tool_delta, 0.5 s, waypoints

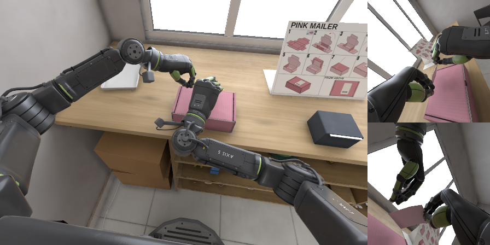R 92 382 432, 52 39 76, 3 -89 45, 0, tips 15 39 124, 23 51 124, 6 48 125, -10 43 56, -22 42 51. L 16 412 480, 33 94 10, -89 34 -29, 0, tips 15 -44 124, 24 -53 125, 6 -52 126, -10 -41 60, -21 -41 55. Base. Head 8 53. Camera 1373, 0 80 60, 100 0 0

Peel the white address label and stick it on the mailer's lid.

R511497517496490486500t499509497i499496498m500495498r500500500l500500500 L500500500t500496499i499502500m500502499r500500500l500500500 B500500500 E501499
